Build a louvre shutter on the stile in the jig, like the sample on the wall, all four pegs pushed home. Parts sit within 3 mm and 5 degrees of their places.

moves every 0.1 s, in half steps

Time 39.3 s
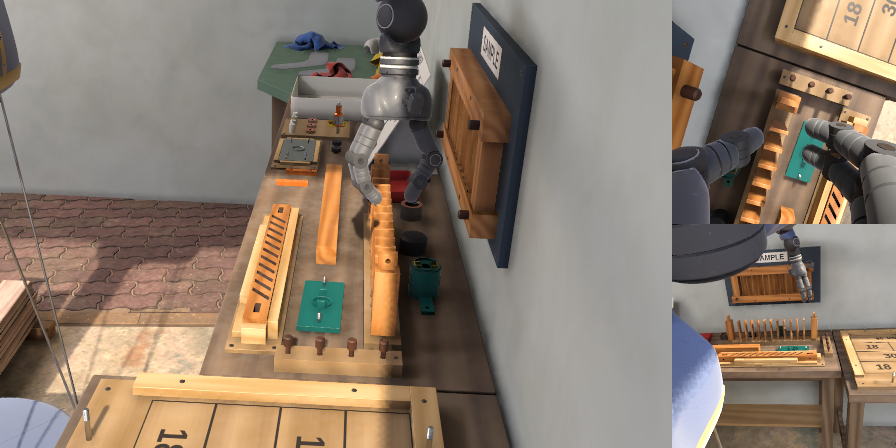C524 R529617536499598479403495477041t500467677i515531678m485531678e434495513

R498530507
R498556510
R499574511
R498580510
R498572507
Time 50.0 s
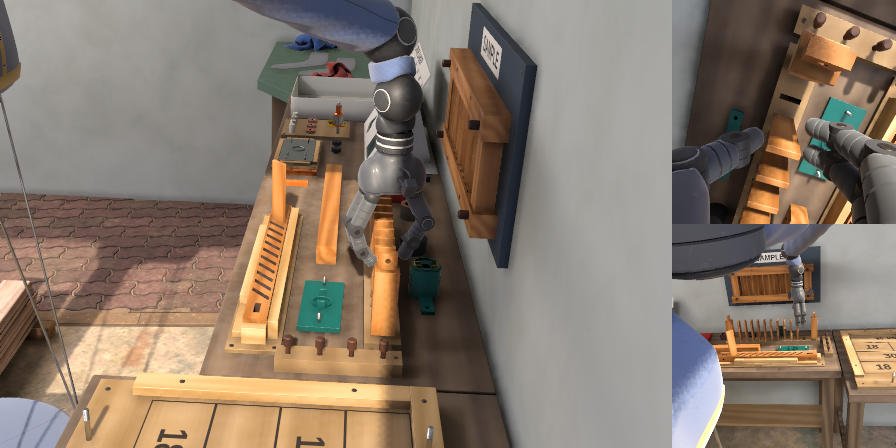C524 R529648546499600500403499476042t500467677i515531678m485532678e436515508

hold
R497498503t500504500i500496500m500496500
R498500504t500510500i500490500m500489500
Rt500503500i500498500m500498500
R497500503t500502500i500498500m500499500
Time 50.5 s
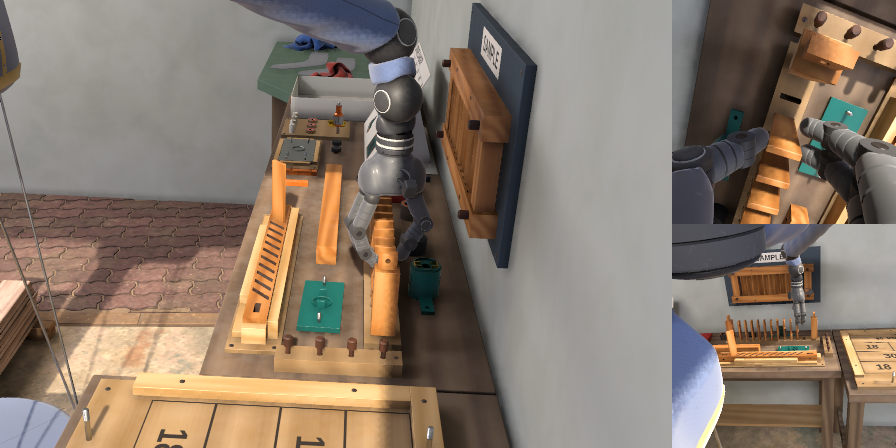C524 R529648546499600500403499476031t500473677i515525678m485527678e436516508

R497502503t500502500i500499500m500499500
R498502501t500507498i500495499m500494499
R498500501t500511497i500492498m500491498
Rt500512496i500492498m500489497
hold
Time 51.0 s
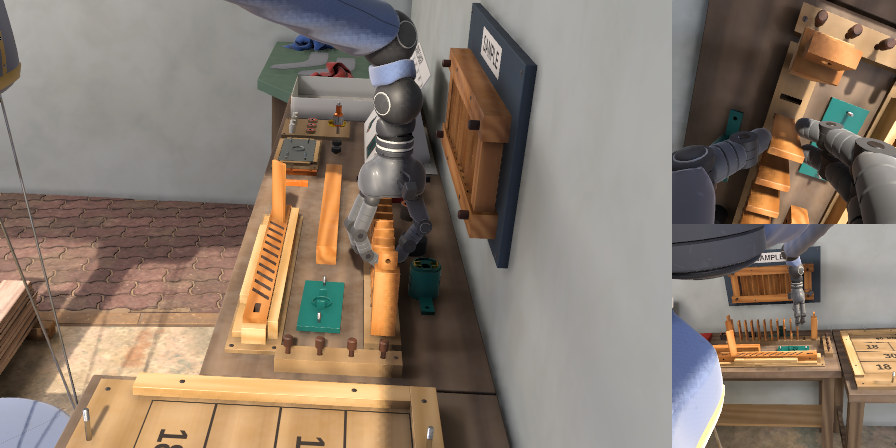C524 R529649546499600500403499476025t500476676i515519676m485527678e436516508

Ri500496499m500487497
R497496503
R497484503
R497466503
R494440502
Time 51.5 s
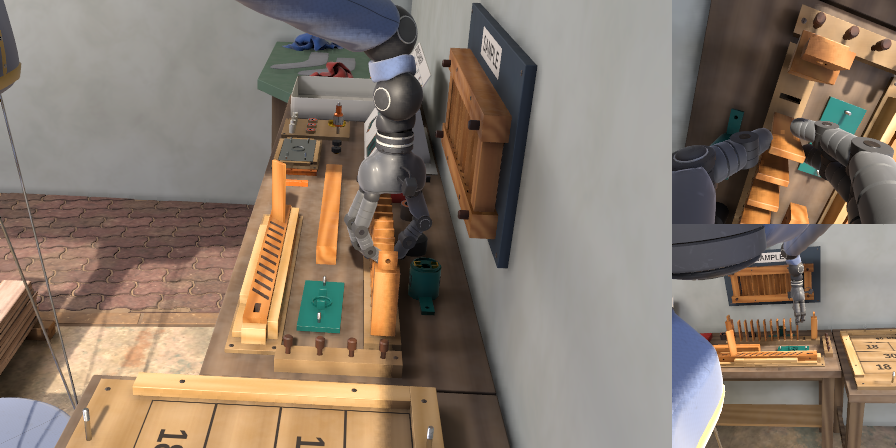C524 R529646546499600500403499476023t500477676i515516676m485528679e436514507

R487424503500502500500
R461430504500506500500
R434450505500510500500
R418468517500516503500e470480455
R419478537500520503500e479490468
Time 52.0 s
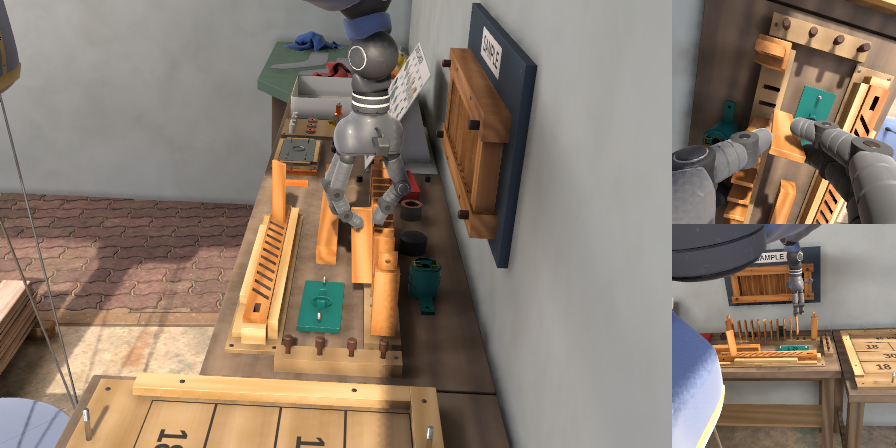C524 R517631548500600500401500484023t500477676i515515675m485528679e428504497

R431488568500526503500i500499500m500485496e496504493
R451494591503532503500e512512514
R459498604503536503500e523512533
R462500604501536504500e525518536
R461498603500534503500e525522536
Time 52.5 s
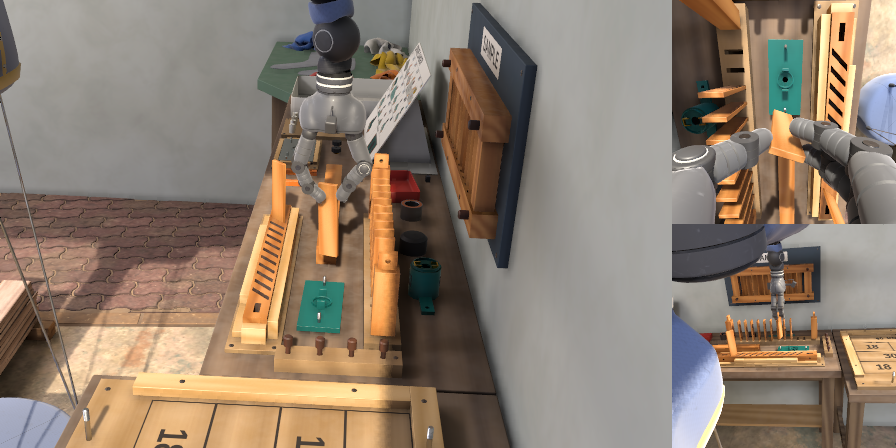C524 R503630570499600500401498513022t500477676i515515675m485528679e430505499

R462496602501534502500e526520541
R461498603501534502500e526520544
R462498602501534502500e527520548
R459500594501528502500e523514543
R455502584501520502500e518488547
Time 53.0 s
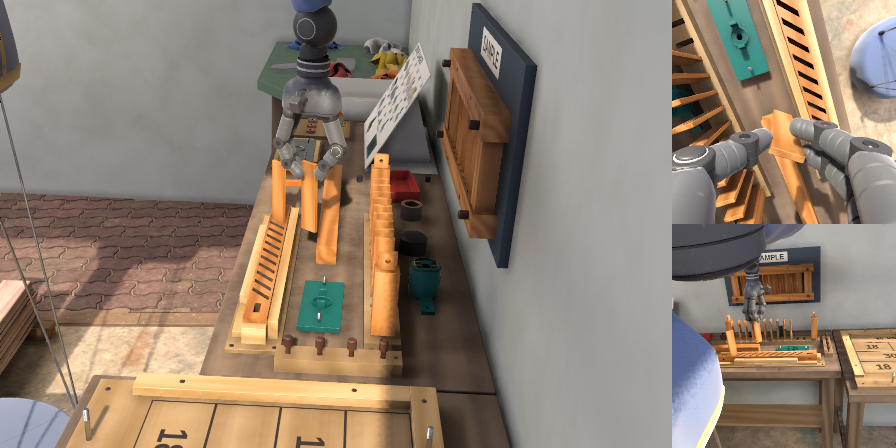C524 R493630597498600501410498543022t500477676i515515675m485528679e436508511

R449508573501514502500e514486538
R447508562501508502500e513504531
R448510551e510514518
R453510544e510516518
R464506532e506510511
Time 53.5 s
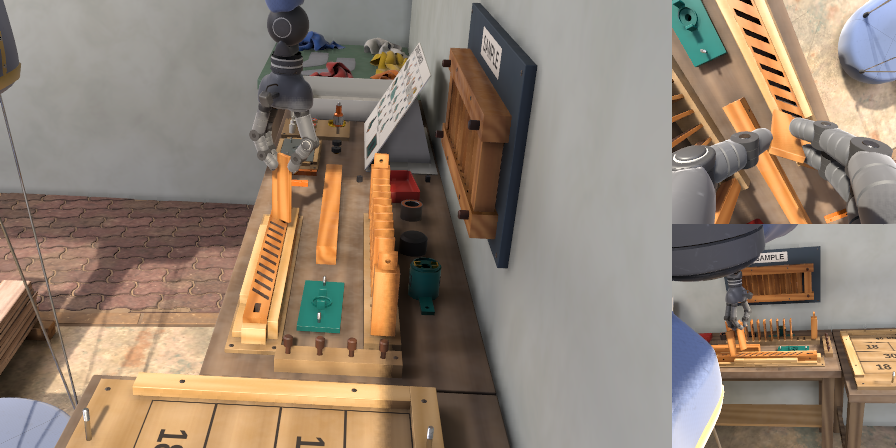C524 R480633612498600501413497549022t500477676i515515675m485528679e440507519

R478502521
R489500512
hold
hold
hold
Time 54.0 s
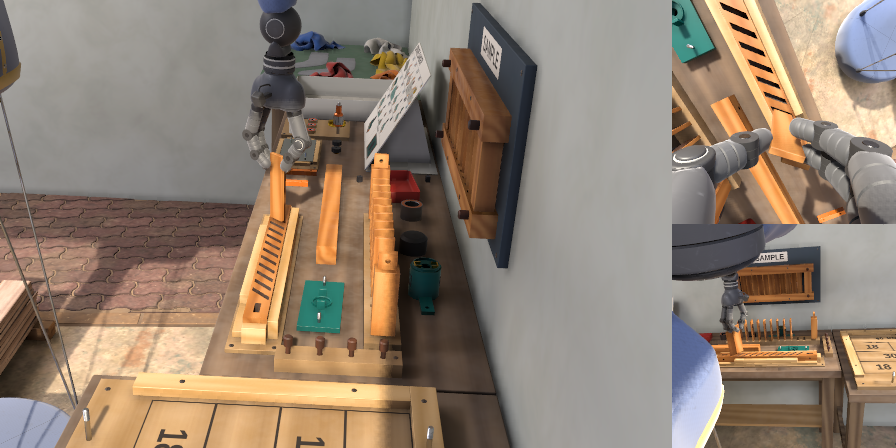C524 R477634615497600502413497549022t500477676i515515675m485528679e440508520

R498504501503500500500
R500512500
R500516497503500500500
R499516498501500502500
R498516501501500502500
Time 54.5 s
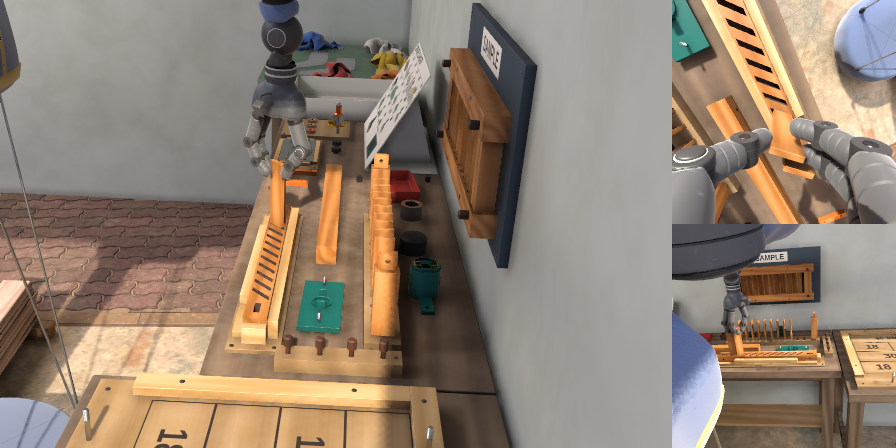C524 R478638614496600504413495549022t500477676i515515675m485528679e440511519

R500514503
R498512501t500508498m500484495
R497510503
hold
R498500501
